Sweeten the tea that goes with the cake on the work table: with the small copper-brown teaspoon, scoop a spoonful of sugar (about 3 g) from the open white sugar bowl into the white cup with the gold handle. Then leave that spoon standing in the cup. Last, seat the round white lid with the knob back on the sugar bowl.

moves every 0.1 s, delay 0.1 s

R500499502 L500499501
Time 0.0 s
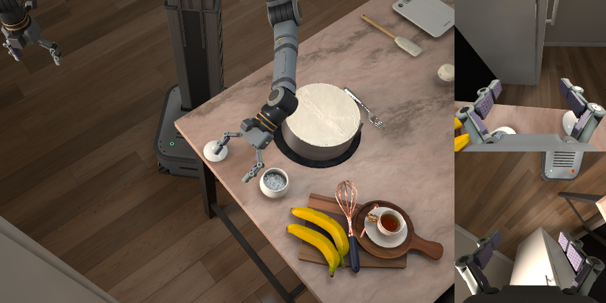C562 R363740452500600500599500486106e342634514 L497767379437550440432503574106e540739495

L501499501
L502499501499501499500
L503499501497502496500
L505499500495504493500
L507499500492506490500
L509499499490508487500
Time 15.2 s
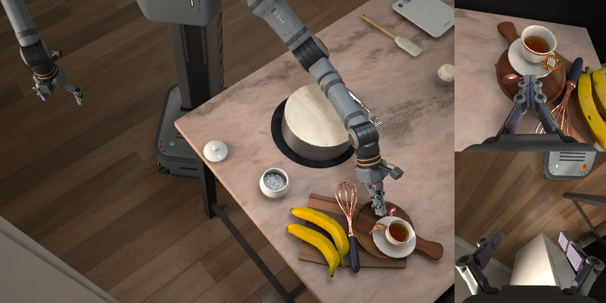C562 R363790452500600500599500486106e342683513 L605794359529568433419480445000e561760474

hold
hold
hold
hold
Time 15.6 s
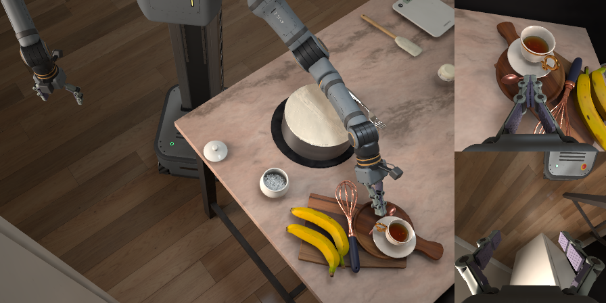C562 R363790452500600500599500486106e342683513 L605794359529568433419480445000e561760474

hold
hold
hold
L502499502501496499500
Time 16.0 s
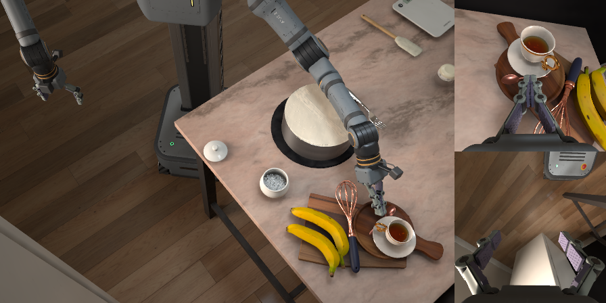C562 R363790452500600500599500486106e342683513 L605794359529568433419480445000e561760474

L504499502502493497500
L507499503503487495500
L509500504504483493500
L511499505504480492500
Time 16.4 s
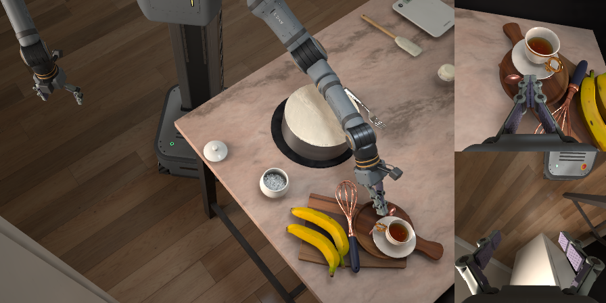C562 R363790452500600500599500486106e342683513 L607794359539568438425485436000e558761471

L512499506504478492500
L512498506504478491500
L512499506504478491500
L510501505504480492500
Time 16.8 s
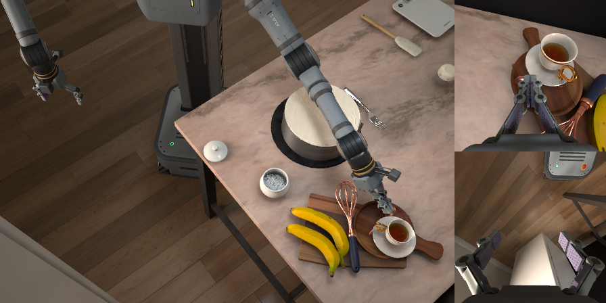C562 R363790452500600500599500486106e342683513 L611794360555567451439493421000e553760466

L508502504504483493500
L505504503
L503505502
L501504502500498499500
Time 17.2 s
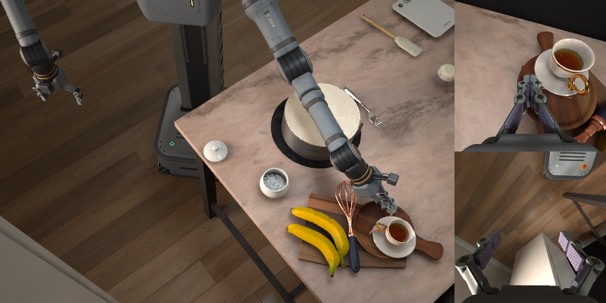C562 R363790452500600500599500486106e342683514 L614796361568564464453500412000e546755458

hold
hold
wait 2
L500501501
L500502501
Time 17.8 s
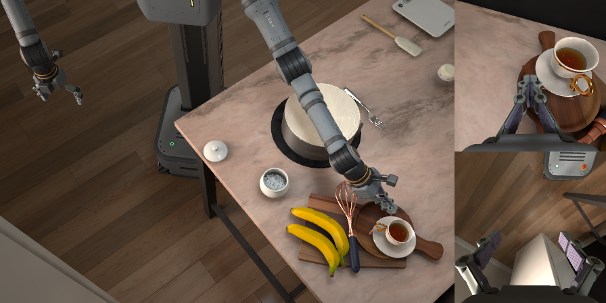C562 R363790452500600500599500486106e342683514 L614796361568564464454500411000e546755457

L500504501
L499504502
L499504502
L499505502
